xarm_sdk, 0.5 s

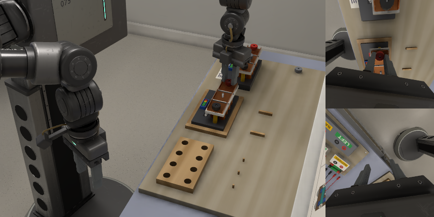R 441 -325 191, 0 0 -100, -97 23 0, 55. L 436 308 112, 0 0 -100, 100 -3 0, 23. Base. Camera 1039 -835 949, -49 64 -60, 80 60 -1
right.set_servo_cartesian([440.7, -324.9, 190.9, 179.8, -0.2, -103.0])
right.set_gripper_position(426)
left.set_servo_cartesian([435.9, 308.0, 112.5, 179.9, -0.1, 88.3])
left.set_gripper_position(181)
base.move(0.0, 0.0, 0.0)

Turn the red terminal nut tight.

right.set_servo_cartesian([440.8, -324.9, 190.8, 179.8, -0.2, -103.0])
left.set_servo_cartesian([436.1, 308.2, 112.5, 179.9, -0.1, 87.8])
left.set_gripper_position(297)
base.move(-0.1, 0.0, 0.0)
